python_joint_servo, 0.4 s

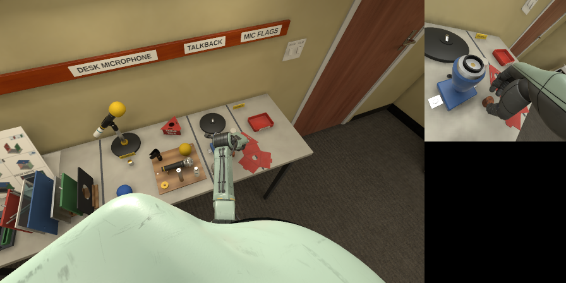R joints -45 13 85 -24 -70 43, 533 367 54, 0 0 -100, 100 9 0, 30, tips 19 29 149, 32 78 150, 8 79 150, -13 51 69. Torso joints 806. Base. Head 46 55. Camera 80 52 915, 39 41 -82, 72 -69 0
arm.servo_j([-0.792, 0.230, 1.479, -0.427, -1.216, 0.747])
arm.gripper.move(0.030)
arm.move_thumb(0.019, 0.029, 0.149)
arm.move_index(0.032, 0.078, 0.150)
arm.move_middle(0.008, 0.079, 0.150)
arm.move_ring(-0.013, 0.051, 0.069)
torso.move(0.806)
base.move(0.000, 0.000, 0.000)
head.move(0.808, 0.967)

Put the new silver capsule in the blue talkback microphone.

arm.servo_j([-0.838, 0.237, 1.693, -0.400, -1.417, 0.683])
arm.gripper.move(0.043)
arm.move_thumb(0.019, 0.025, 0.148)
arm.move_index(0.031, 0.088, 0.150)
arm.move_middle(0.008, 0.087, 0.150)
arm.move_ring(-0.013, 0.049, 0.079)
